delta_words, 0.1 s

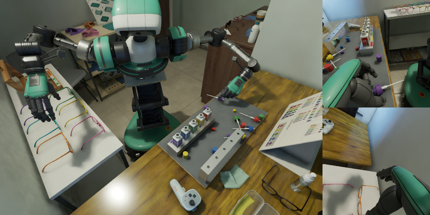R -444 429 457, 0 100 0, 22 0 -98, 96, tips 15 -12 123, 21 106 124, 4 106 125, -13 107 122, -28 104 102. L 324 646 744, -41 87 26, 53 -1 85, 31, tips 15 -15 125, 15 -78 126, 6 -44 75, -10 -40 66, -21 -39 60. Base. Camera 706, -4 70 71, 100 5 0

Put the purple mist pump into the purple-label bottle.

R right 0 L right 1 down 19 near 1 cw 1 close 5t500496500i500505500m500500500r500500500l500501499 B500500500
